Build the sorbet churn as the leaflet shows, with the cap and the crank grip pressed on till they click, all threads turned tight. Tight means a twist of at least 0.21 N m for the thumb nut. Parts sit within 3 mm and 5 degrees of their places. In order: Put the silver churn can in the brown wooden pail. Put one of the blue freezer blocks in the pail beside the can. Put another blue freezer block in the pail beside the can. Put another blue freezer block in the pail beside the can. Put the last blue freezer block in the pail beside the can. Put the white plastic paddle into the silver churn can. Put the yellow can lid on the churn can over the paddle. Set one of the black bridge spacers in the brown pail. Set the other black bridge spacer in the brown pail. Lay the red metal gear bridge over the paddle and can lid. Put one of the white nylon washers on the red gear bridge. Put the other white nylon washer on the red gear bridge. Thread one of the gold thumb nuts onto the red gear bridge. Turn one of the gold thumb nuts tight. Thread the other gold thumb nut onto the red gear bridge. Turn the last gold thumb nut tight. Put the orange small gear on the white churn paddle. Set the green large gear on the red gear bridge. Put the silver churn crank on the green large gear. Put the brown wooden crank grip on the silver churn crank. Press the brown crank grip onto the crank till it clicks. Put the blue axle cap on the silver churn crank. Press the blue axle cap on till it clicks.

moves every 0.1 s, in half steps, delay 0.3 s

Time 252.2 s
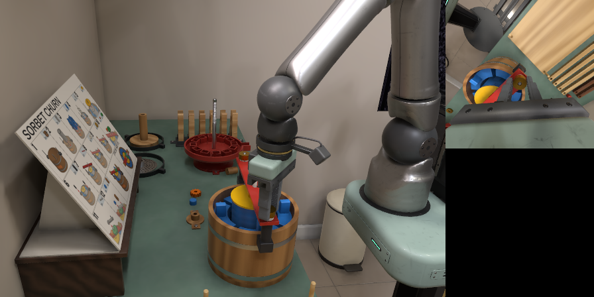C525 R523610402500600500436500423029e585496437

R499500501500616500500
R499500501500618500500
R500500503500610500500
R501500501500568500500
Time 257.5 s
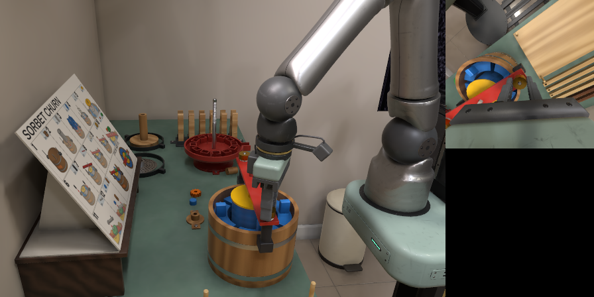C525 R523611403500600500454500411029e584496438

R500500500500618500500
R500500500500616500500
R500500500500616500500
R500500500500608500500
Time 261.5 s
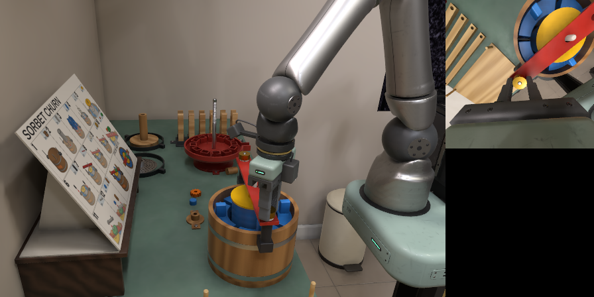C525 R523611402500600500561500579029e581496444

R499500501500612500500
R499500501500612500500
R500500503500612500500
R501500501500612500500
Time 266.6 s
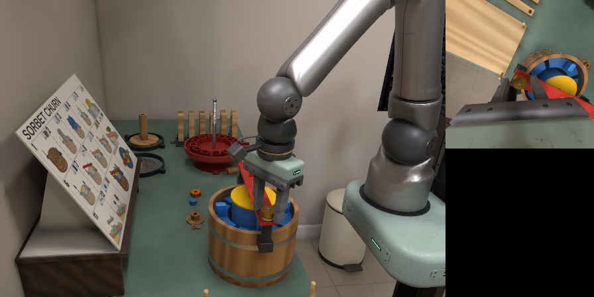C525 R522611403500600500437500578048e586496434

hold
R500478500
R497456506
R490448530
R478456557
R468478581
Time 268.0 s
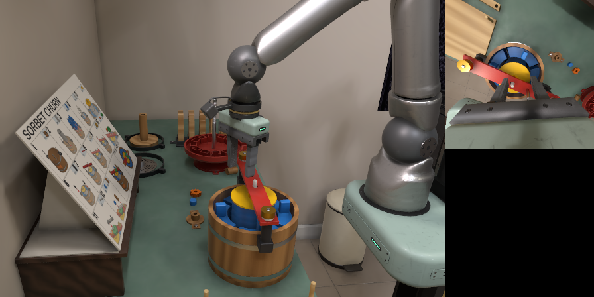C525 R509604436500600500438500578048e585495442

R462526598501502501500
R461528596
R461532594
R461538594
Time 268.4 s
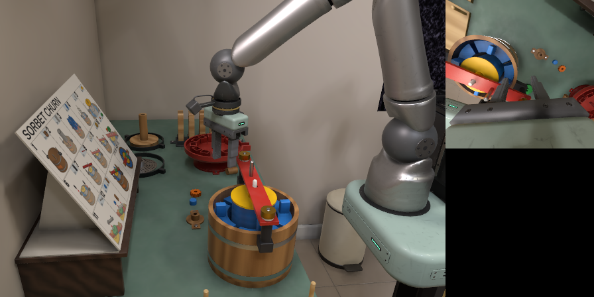C525 R500610458500600500438500578048e573499444

R464544594e439538544
R467550588
R467558582
R469568574
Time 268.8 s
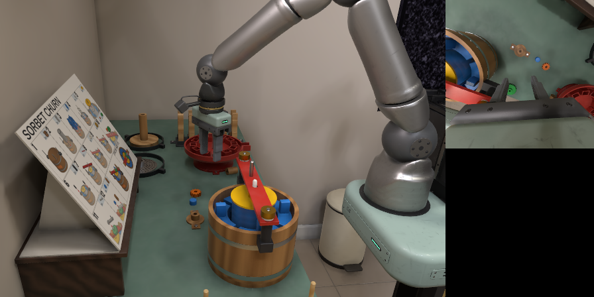C525 R492617479500600500438500579048e560505450

R475578565500502500500
R482586547
R487588527
R494570511
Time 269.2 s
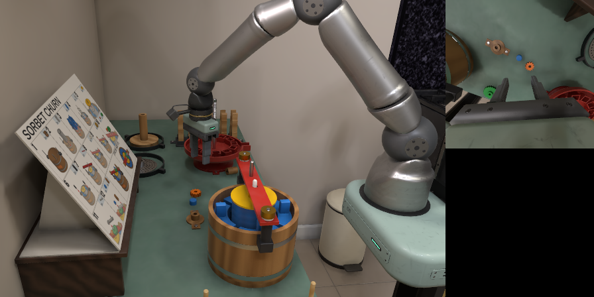C525 R485630498500600500438500579048e546516461

R499546504
R500522500
hold
hold
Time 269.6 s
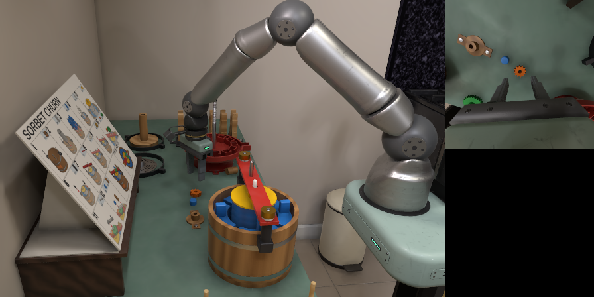C525 R482648505500600500439501579048e536528467

hold
R500516500
R500534500
R500544500
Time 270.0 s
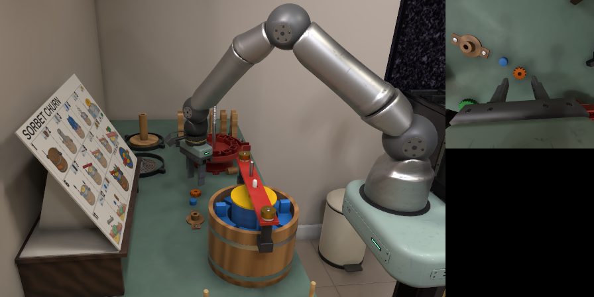C525 R482651505500600500439500579048e535530468

R500544500
R500538500
R500526500
R500512500
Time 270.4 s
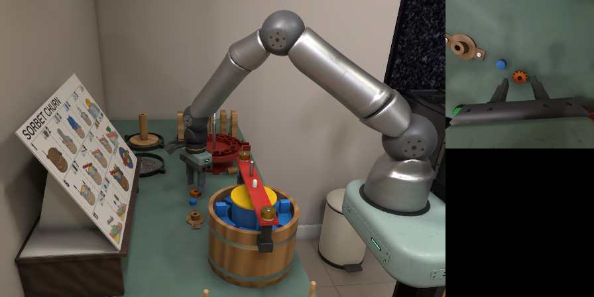C525 R482658505500600500439500579048e533533469

hold
hold
R500500500500500500460
R500500500500500500460
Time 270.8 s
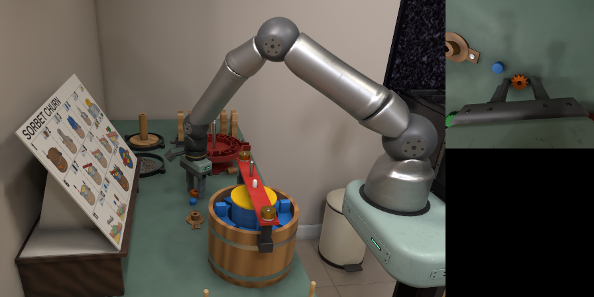C525 R482663505500600500439500579048e531537470

R500500500500500500460
R500500500500500500490
R500500500500500500490
R500500500500500500490
hold
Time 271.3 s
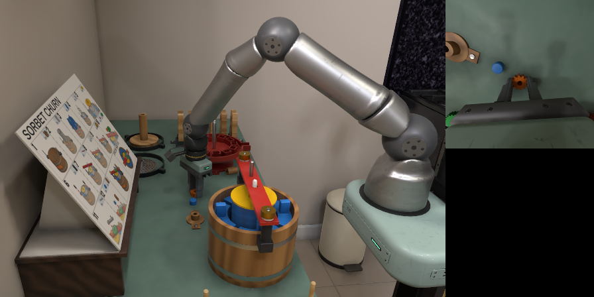C525 R482663505500600500439500579029e531537470

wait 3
R501476499
R501450499500498500500
R503424494500496500500e532452490
R506408489500494500500
R514398477500494500500
R518400465500494500500
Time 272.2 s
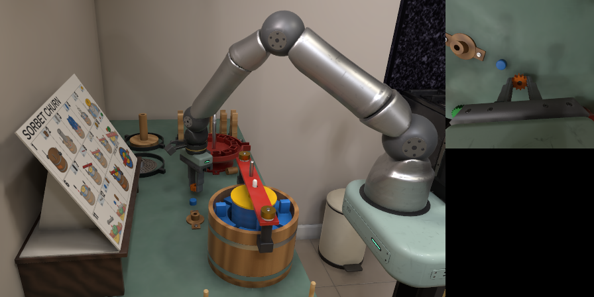C525 R482656505500600500438500579029e533533469

R524406453500492500500
R529412445500492497500
R534422435500492497500
R536430426499492499500
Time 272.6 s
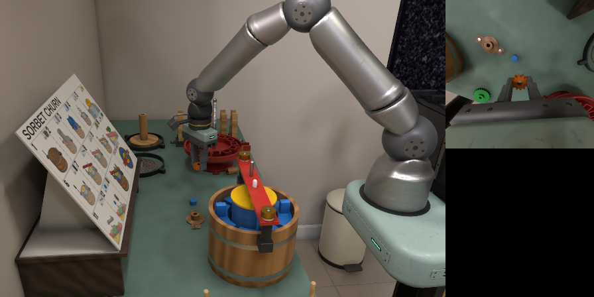C525 R485633499499600500434499576029e544519463

R541438422500492500500
R542444418500492500500
R543452413499492499500
R545456412499494499500
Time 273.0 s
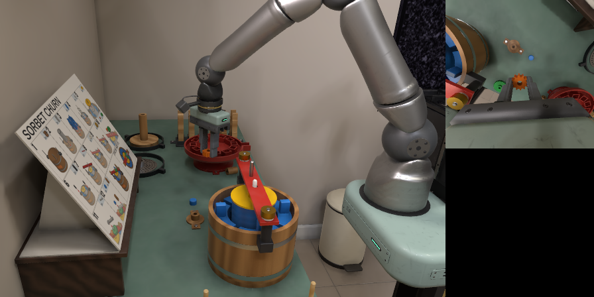C525 R493616483499600500430500571029e558507454

R546458411499494499500
R548460409499492499500
R546462411500492500500
R546462411500492500500
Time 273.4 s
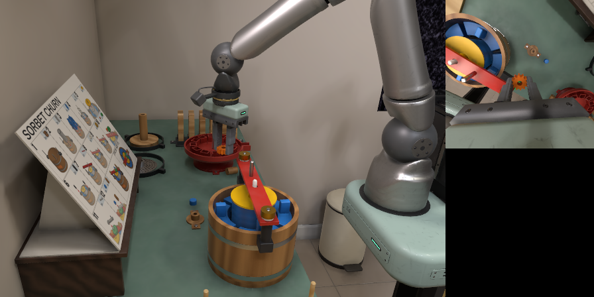C525 R503606464499600500426500567029e575498448

R545466412499492499500
R541476419499494499500
R529494442
R517510469
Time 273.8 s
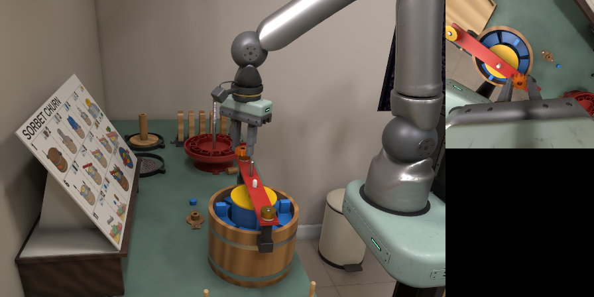C525 R513597444499600500422499562029e591494446

R504512490
R500504497
hold
hold
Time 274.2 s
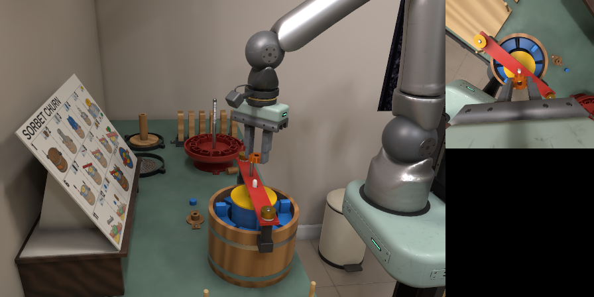C525 R519596433500600500421500561029e597493446

R500514500
R500530500
R500542500
R500546500
R500536500
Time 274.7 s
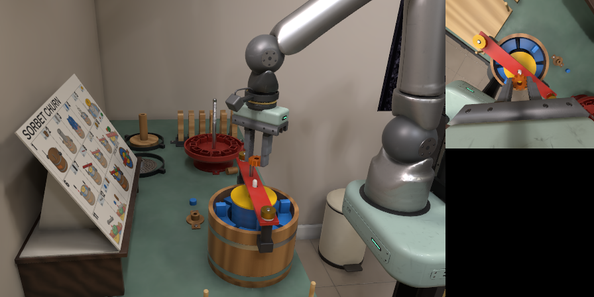C525 R519599433500600499421500561029e596493445

R500526500
R500520500
R500518500
R500518500
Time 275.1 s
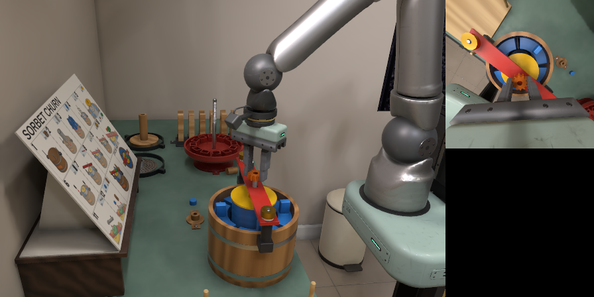C525 R519607433500600499421500561029e590494444

R500516500
hold
R500502500
hold
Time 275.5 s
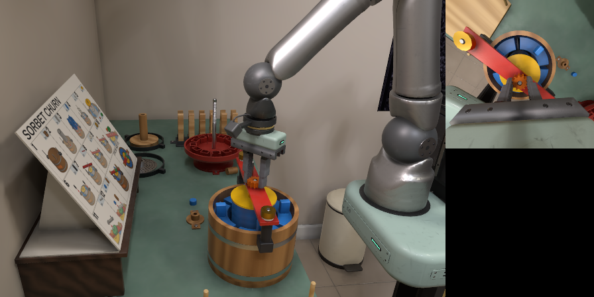C525 R519612433500600499421500561029e588494443

hold
R500500500501500499517
hold
hold
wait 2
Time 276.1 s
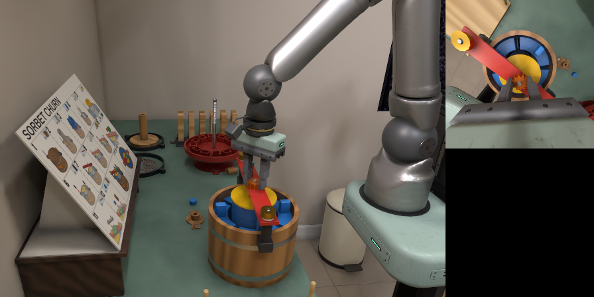C525 R519612433500600500421500561030e587495442

hold
R500478500
R500456503
R504438513
R507436530500504500500
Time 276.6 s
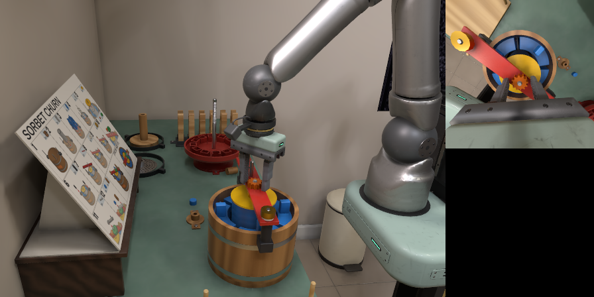C525 R519612433501600500421500561046e587495442

R513464561500514500500
R519500589500524500497
R522520600500526500500
R523524602500526500500
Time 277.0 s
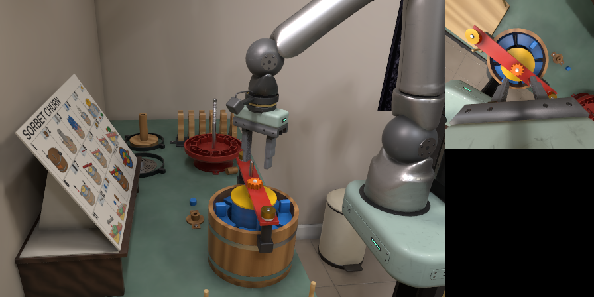C525 R520599438500600500422500563046e595493446

R522528597500524500500
R522532597501524499500
R522540595503526500500
R519550589501528501500
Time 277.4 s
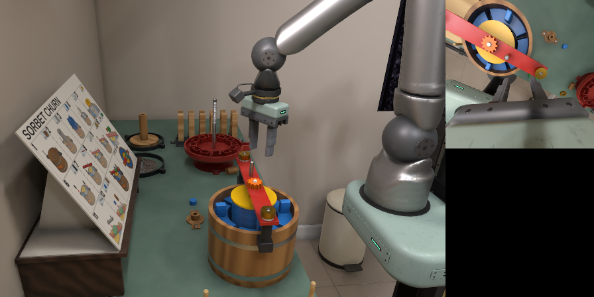C525 R525603460500600499437501577043e598492449

R516566572500526500500
R510582555501522499500
R506594531503514500500
R503600508501506501500
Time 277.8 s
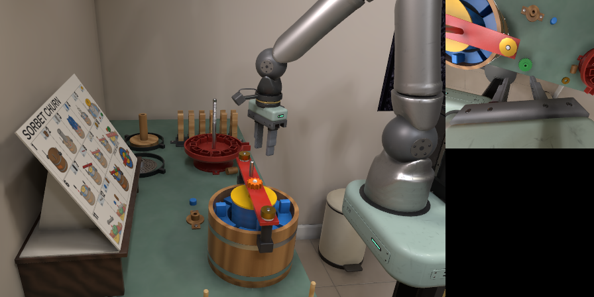C525 R529613480500600499453500589043e592493451

R500600500
R500592500
R500568500
R500544500
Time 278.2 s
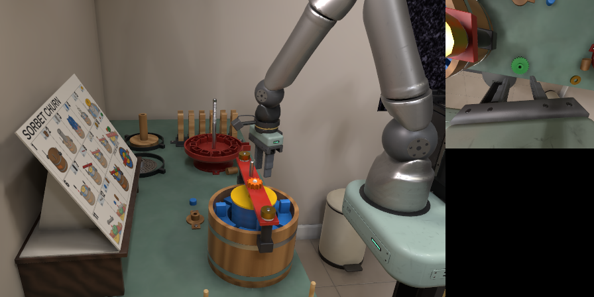C525 R531635486500600500462500592043e572499454

R499522499
hold
hold
hold
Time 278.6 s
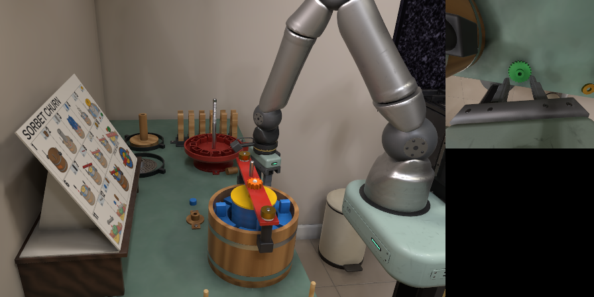C525 R531648486500600500462500592043e559507460

R501516501e492508517
R501532501
R501542501
R501542501
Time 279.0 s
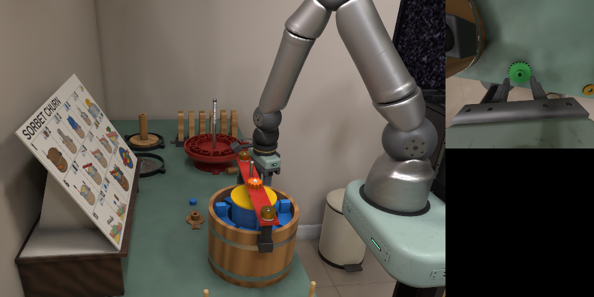C525 R530649486500600500461500592043e558507460

R501534501
R500524500
R501512499
R500504500
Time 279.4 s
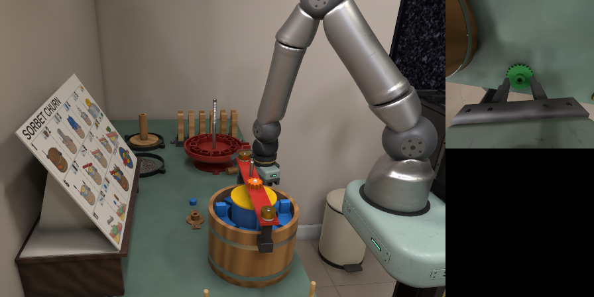C525 R531658486500600500462500592043e552512467

hold
R500500500500500500460
R500500500500500500460
R500500500500500500460
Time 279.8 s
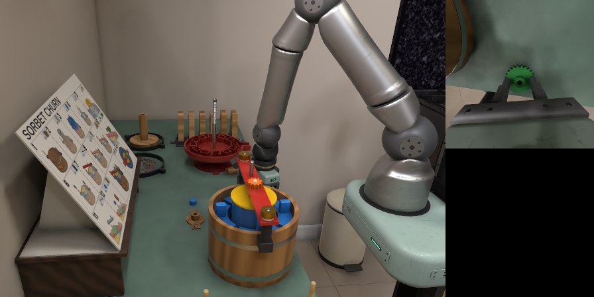C525 R531660486500600500461500592043e550515469

R500500500500500500490
R500500500500500500490
R500500500500500500490
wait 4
R500478500
R500454500
R500430500
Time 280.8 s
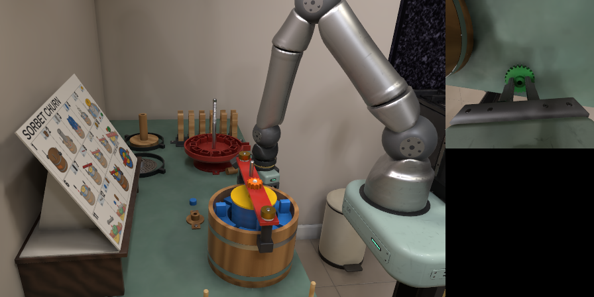C525 R531660486500600500461500592022e550515469

R500412500
R500400500
R500398500
R500398497499498499500
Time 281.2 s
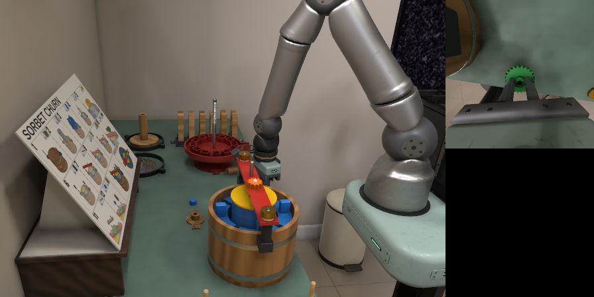C525 R531651486499600500461500592022e557509463

R497398492500494500500
R493402479501492499500
R487408465501490499500
R483416449500490500500
